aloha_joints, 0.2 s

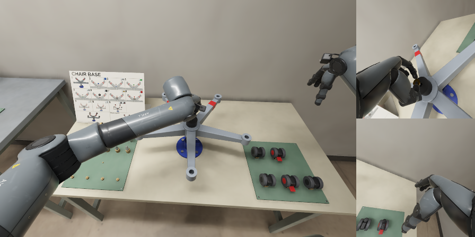R joints -2 69 22 108 50 -87 39, 499 -578 371, 0 -1 -100, 82 -57 0, 96, tips 17 -13 122, 29 106 123, 6 107 125, -18 107 121. L joints 65 17 -66 85 41 -63 44, 598 -157 228, 1 0 -100, -80 60 0, 7, tips 17 -29 108, 25 -60 109, 6 -44 65, -13 -41 58. Torso joints 681. Base. Head -10 46. Camera 130 -15 711, 69 -12 -72, -18 -98 0
[1.137, 0.303, -1.159, 1.475, 0.720, -1.107, 0.760, 0.07, 0.017, -0.029, 0.108, 0.025, -0.060, 0.109, 0.006, -0.044, 0.065, -0.013, -0.041, 0.058, -0.034, 1.213, 0.387, 1.882, 0.872, -1.510, 0.683, 1.00, 0.017, -0.013, 0.122, 0.029, 0.106, 0.123, 0.006, 0.107, 0.125, -0.018, 0.107, 0.121, 0.681, 0.000, 0.000, 0.000, -0.176, 0.801]

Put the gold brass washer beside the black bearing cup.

[1.134, 0.302, -1.161, 1.473, 0.716, -1.103, 0.761, 0.00, 0.018, -0.032, 0.106, 0.025, -0.056, 0.107, 0.006, -0.044, 0.066, -0.013, -0.041, 0.058, -0.034, 1.213, 0.387, 1.882, 0.872, -1.510, 0.683, 1.00, 0.017, -0.013, 0.122, 0.029, 0.106, 0.124, 0.006, 0.107, 0.125, -0.018, 0.107, 0.121, 0.681, 0.000, 0.000, 0.000, -0.179, 0.801]
